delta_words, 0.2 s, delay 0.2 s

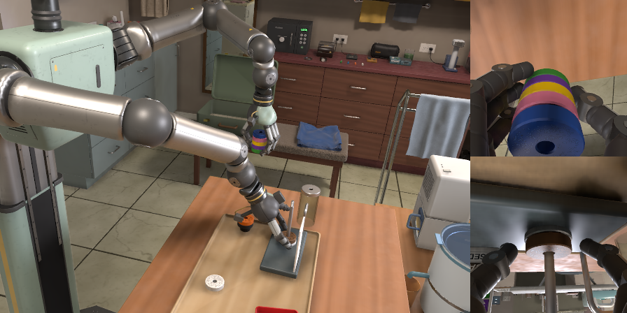R 184 713 965, 59 81 -1, 1 0 100, 62, tips 0 -41 145, 23 103 129, 0 39 146, -23 103 129. L 109 563 1222, 0 100 0, -87 0 49, 41, tips 0 28 145, 23 -23 146, 0 -30 147, -23 -21 145. Base. Camera 760, 3 44 90, 100 -6 0

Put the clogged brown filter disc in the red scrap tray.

R right 5 down 3 tipaway 0 open 1t500499500i500500500m500501500r500500500 L up 1 close 15t500491498i500503499m500512497r500500500 B500500500
